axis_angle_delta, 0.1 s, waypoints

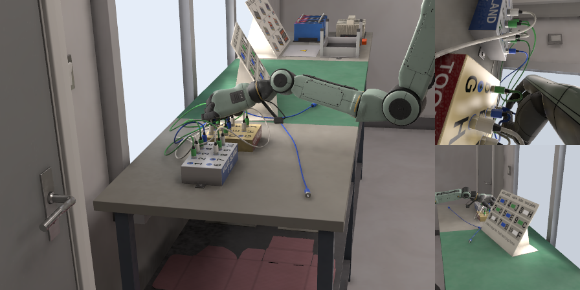R 736 -138 71, 63 -54 -56, 70 70 12, 0, tips 21 44 129, 24 68 132, 8 54 76, -14 52 67. Base. Camera 274 1637 673, 23 -91 -35, -97 -23 -4

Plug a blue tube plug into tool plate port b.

position: -0.2 -0.1 0.1; rotation: -0.12 -0.95 0.29 0.2; gripper: 0.0; thumb: 0.3 1.5 -0.8; index: 0.3 -1.5 -0.9; middle: 0.0 0.0 -0.1; ring: 0.0 0.0 -0.1
base: 0.0 0.0 -0.1
